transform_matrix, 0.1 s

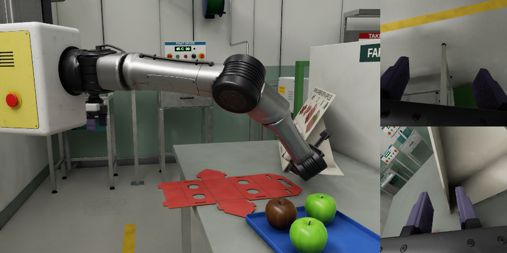R 336 -743 925, 98 14 -13, 6 -87 -49, 36. L 549 117 952, 0 0 -100, 100 5 0, 94. Base. Camera -738 -710 1209, 94 28 -18, 29 -96 -2
right matrix: 0.177 0.058 0.982 0.336 -0.477 -0.868 0.138 -0.743 0.861 -0.493 -0.126 0.925; gripper: 0.036
left matrix: -0.053 0.999 0.003 0.549 0.999 0.053 -0.004 0.117 -0.004 0.003 -1.000 0.952; gripper: 0.094
base: 0.000 0.000 0.000

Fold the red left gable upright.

right matrix: 0.178 0.058 0.982 0.346 -0.478 -0.868 0.138 -0.742 0.860 -0.494 -0.127 0.924; gripper: 0.030
left matrix: -0.053 0.999 0.003 0.548 0.999 0.053 -0.004 0.117 -0.004 0.003 -1.000 0.952
